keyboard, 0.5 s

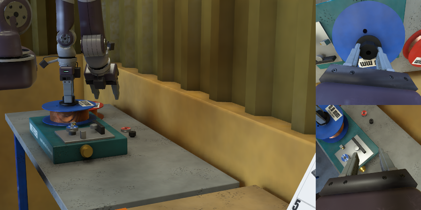R -163 310 1551, 8 77 64, 99 0 -13, 54. L -330 378 1810, 1 100 0, -4 0 100, 43. Base. Camera 527, 0 22 98, 100 0 0

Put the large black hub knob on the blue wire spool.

L> e58 x10
